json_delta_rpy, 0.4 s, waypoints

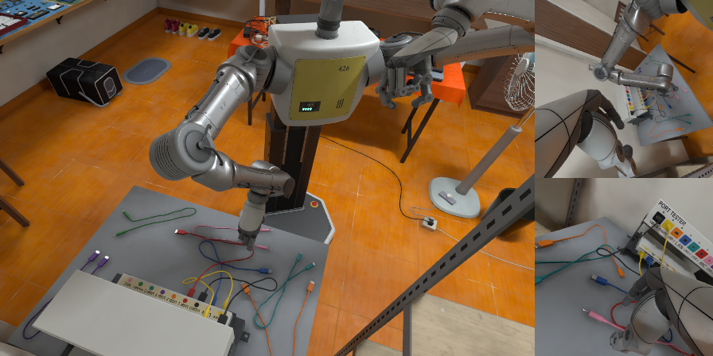R 406 -274 49, 0 0 -100, 84 -54 0, 31, tips 13 18 134, 16 84 135, 7 47 80, -11 43 71. L 443 30 567, 50 0 -86, 13 99 8, 16, tips 16 -28 122, 17 -74 124, 7 -47 80, -11 -43 71. Base. Camera 879 -369 923, -63 17 -76, 21 98 4

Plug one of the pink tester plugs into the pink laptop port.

{"right": {"position": {"x": -0.1, "y": -0.2, "z": -0.1}, "grip": 0.67, "thumb": {"thumb_x": -4.9, "thumb_y": -26.9, "thumb_z": -0.8}, "index": {"index_x": -0.2, "index_y": 27.7, "index_z": -1.5}, "middle": {"middle_x": 0.0, "middle_y": 0.0, "middle_z": -0.5}, "ring": {"ring_x": 0.0, "ring_y": 0.0, "ring_z": 0.1}}, "left": {"position": {"x": -0.6, "y": -0.5, "z": 0.2}, "thumb": {"thumb_x": -0.4, "thumb_y": 0.0, "thumb_z": 0.0}, "middle": {"middle_x": 0.0, "middle_y": 0.0, "middle_z": 0.1}, "ring": {"ring_x": 0.0, "ring_y": 0.2, "ring_z": -0.2}}}
